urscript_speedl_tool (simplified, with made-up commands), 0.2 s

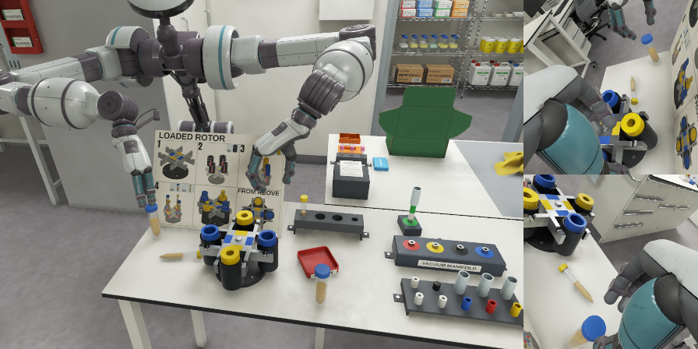R -340 542 852, 0 100 0, 38 0 -93, 44, tips 21 25 153, 30 90 155, 5 90 155. L 17 475 800, 0 100 -1, 94 0 33, 51, tips 22 -22 153, 30 -93 154, 5 -93 155. Base. Camera 698, -1 50 87, 100 3 0

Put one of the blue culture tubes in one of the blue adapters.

right: speedl(in_tool([0.024, -0.011, 0.072, -0.05, -0.02, 0.00]), a=5)
right: rq_move(161)
right: set_thumb([0.000, 0.000, 0.000])
right: set_index([0.000, 0.000, 0.000])
right: set_middle([0.000, 0.000, 0.000])
left: speedl(in_tool([0.000, 0.000, 0.000, 0.00, 0.00, 0.00]), a=5)
left: rq_move(145)
left: set_thumb([0.000, 0.000, 0.000])
left: set_index([0.000, 0.000, 0.000])
left: set_middle([0.000, 0.000, 0.000])
set_base([0.000, 0.000, 0.00])
